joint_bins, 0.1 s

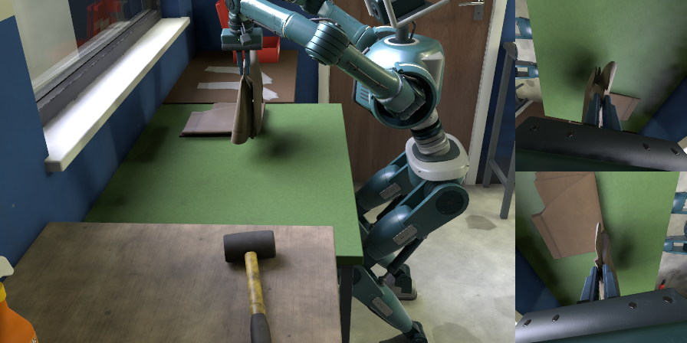R joints 124 27 -96 73 -57 100 -43, 491 -120 1090, 0 18 -98, -100 -4 -1, 9. L joints 132 27 -110 73 -47 94 -46, 490 131 1093, 0 -19 -98, 100 0 0, 7. Torso joints 263. Base. Camera 314 1637 1565, 9 -88 -47, -100 -8 -4

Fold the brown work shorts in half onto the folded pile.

128 128 128 129 128 128 128 10 128 128 128 128 128 128 128 13 128 127 117 128
